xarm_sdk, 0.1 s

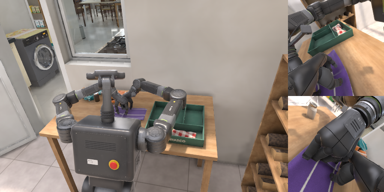R 558 62 778, 0 0 -100, 0 100 0, 20, tips 15 22 124, 15 72 125, 7 43 74, -10 40 66, -21 39 60. L 463 66 802, -21 0 -98, 0 100 0, 24, tips 15 -20 125, 15 -74 126, 6 -43 74, -10 -40 66, -22 -40 59. Base. Camera -551 -347 1605, 82 21 -53, 20 -98 -6
right.set_servo_cartesian([558.2, 62.0, 777.9, 180.0, -0.2, -180.0])
right.set_gripper_position(179)
right.move_thumb(15.1, 22.4, 124.3)
right.move_index(14.9, 71.8, 125.2)
right.move_middle(6.7, 43.4, 73.7)
right.move_ring(-9.9, 39.9, 66.5)
right.move_little(-21.0, 39.4, 59.7)
left.set_servo_cartesian([462.7, 65.8, 802.4, 179.9, -11.9, 179.9])
left.set_gripper_position(213)
left.move_thumb(14.8, -19.6, 124.7)
left.move_index(15.3, -73.9, 125.6)
left.move_middle(5.8, -43.3, 73.7)
left.move_ring(-9.6, -40.1, 65.9)
left.move_little(-21.6, -39.6, 59.0)
base.move(0.0, 0.0, 0.0)

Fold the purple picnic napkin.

right.set_servo_cartesian([558.8, 66.4, 789.6, 180.0, -0.2, -180.0])
right.set_gripper_position(191)
right.move_thumb(15.1, 21.4, 124.3)
right.move_index(15.1, 72.1, 125.5)
right.move_middle(6.7, 43.4, 73.8)
right.move_little(-20.8, 39.4, 59.9)
left.set_servo_cartesian([463.5, 76.2, 807.2, 179.9, -11.9, 179.9])
left.set_gripper_position(165)
left.move_thumb(14.8, -21.6, 124.7)
left.move_index(15.3, -71.9, 125.6)
left.move_middle(5.8, -43.3, 74.7)
left.move_ring(-10.6, -40.1, 65.9)
left.move_little(-21.5, -39.6, 59.1)
base.move(0.1, 0.0, 0.0)
